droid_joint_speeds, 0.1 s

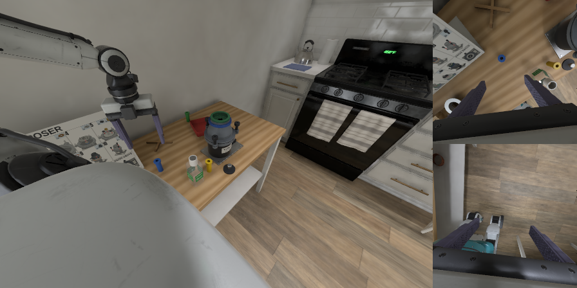R joints 139 52 -103 122 -51 97 -111, 313 -203 355, 0 0 -100, 0 -100 0, 128. L joints 35 133 -50 122 117 -68 57, 230 513 223, 0 0 -100, 87 -50 0, 99. Torso joints 369. Base. Head 45 42. Camera 130 59 565, 53 52 -67, 71 -71 0

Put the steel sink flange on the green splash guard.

[-0.02, -0.01, -0.01, -0.02, -0.01, 0.00, -0.02, 0.00, -0.02, -0.02, 0.02, -0.01, 0.00, -0.01, 0.01, 0.23, 0.000, -0.309, 0.000, 0.01, 0.00, 0.00]
